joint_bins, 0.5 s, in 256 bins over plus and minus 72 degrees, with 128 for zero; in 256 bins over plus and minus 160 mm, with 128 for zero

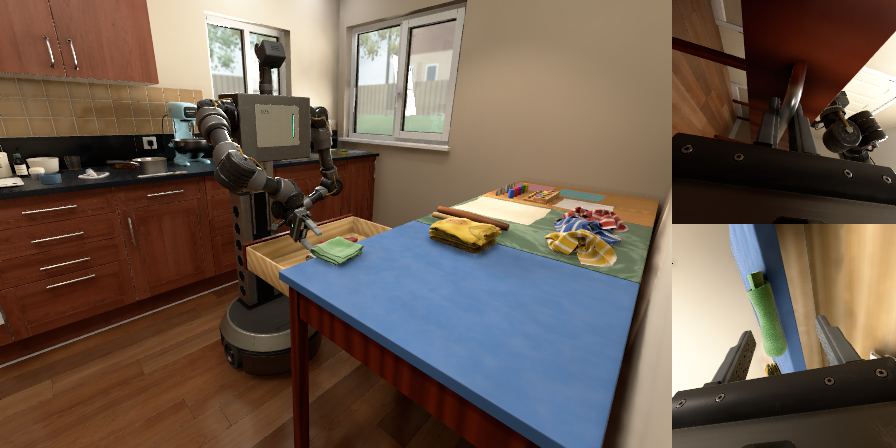R joints 67 17 -116 106 -69 -100 95, 550 -144 854, 94 -3 -34, -34 1 -94, 70. L joints -2 24 -97 95 69 6 -72, 271 41 757, 87 -48 -10, 10 -1 99, 12. Torso joints 769. Base. Camera 1320 -784 1266, -68 65 -33, 69 73 2

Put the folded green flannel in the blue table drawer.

144 114 103 117 132 145 149 163 128 128 128 128 128 128 128 0 128 128 128 128
